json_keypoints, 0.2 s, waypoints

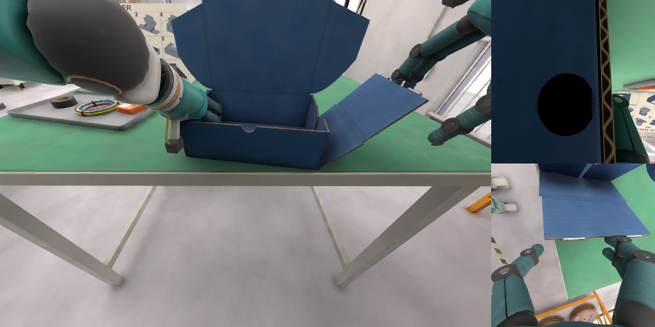R 428 -253 106, 26 7 -96, 96 -7 26, 92, tips 0 -55 145, 12 54 147, -12 54 146. L 538 94 37, 77 -12 -62, 15 99 0, 5, tips 0 13 145, 12 -9 145, -12 -9 146. Base. Head 0 40. Camera 191 0 196, 77 0 -64, 0 -100 0
{"right": {"points": [396.2, -261.5, 220.9, 374.0, -248.5, 91.1, 481.7, -256.6, 120.0], "thumb": [0.0, -54.7, 145.5], "index": [11.5, 54.4, 146.6], "middle": [-11.5, 54.0, 146.4]}, "left": {"points": [445.7, 108.0, 111.8, 540.3, 106.6, 37.0, 536.5, 81.5, 37.0], "thumb": [0.0, 13.3, 145.3], "index": [11.5, -9.3, 145.0], "middle": [-11.5, -9.1, 145.8]}, "base": [0.0, 0.0, 0.000], "head": [0.002, 0.697]}

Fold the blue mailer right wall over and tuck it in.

{"right": {"points": [398.4, -257.3, 228.7, 379.6, -240.6, 98.7, 486.5, -234.7, 132.4], "thumb": [0.0, -55.7, 145.2], "index": [11.5, 54.4, 146.0], "middle": [-11.5, 54.2, 146.3]}, "left": {"points": [444.8, 108.3, 107.1, 540.2, 103.9, 33.7, 537.3, 84.1, 33.9], "thumb": [0.0, 6.0, 142.6], "index": [11.5, -5.1, 143.4], "middle": [-11.5, -2.6, 143.4]}, "base": [-0.1, 0.0, 0.000], "head": [0.004, 0.697]}
